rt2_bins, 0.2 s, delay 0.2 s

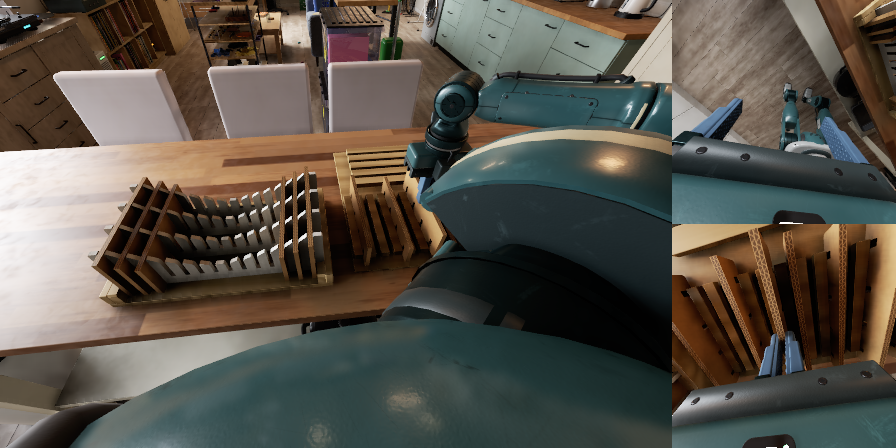R 239 -487 84, 0 0 -100, -63 -78 0, 7. L 318 243 295, 0 0 -100, 0 -100 0, 110. Base. Head -46 49. Camera 84 -56 471, 46 -47 -75, -72 -70 0

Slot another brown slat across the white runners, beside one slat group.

0 144 149 145 128 128 128 255 128 128 128 128 128 128 0 128 128 128 128 128
